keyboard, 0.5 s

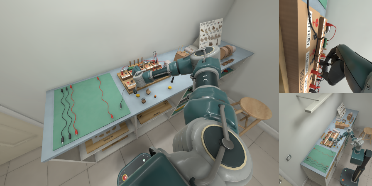R 11 500 600, 49 52 70, -81 -3 59, 1, tips 18 35 106, 19 56 108, 6 45 65, -10 42 58, -21 41 52. Base. Head -36 52. Camera 1396, 0 79 62, 100 0 0

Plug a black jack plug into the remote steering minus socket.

> f13 w1 i1 j1 x1
